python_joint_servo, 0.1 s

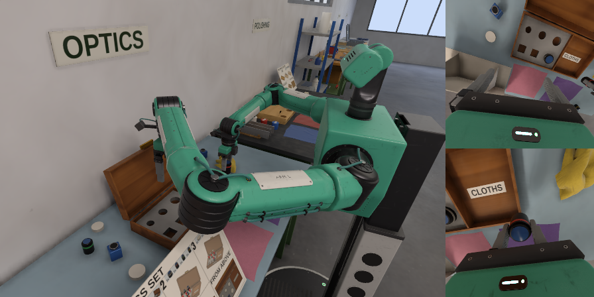R joints 87 41 -101 112 -97 79 -100, 521 -162 131, 0 0 -100, -15 -99 0, 45. L joints 102 46 -90 98 -81 97 -127, 599 242 337, 0 0 -100, 0 -100 0, 110. Torso joints 677. Base. Camera 226 898 829, 25 -84 -48, -95 -32 6
right.servo_j([1.519, 0.721, -1.766, 1.955, -1.702, 1.373, -1.738])
right.gripper.move(0.045)
left.servo_j([1.779, 0.799, -1.571, 1.711, -1.408, 1.696, -2.219])
left.gripper.move(0.110)
torso.move(0.677)
base.move(0.000, 0.000, 0.000)

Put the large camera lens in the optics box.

right.servo_j([1.519, 0.606, -1.750, 1.836, -1.679, 1.376, -1.743])
right.gripper.move(0.035)
left.servo_j([1.780, 0.799, -1.570, 1.711, -1.407, 1.697, -2.219])
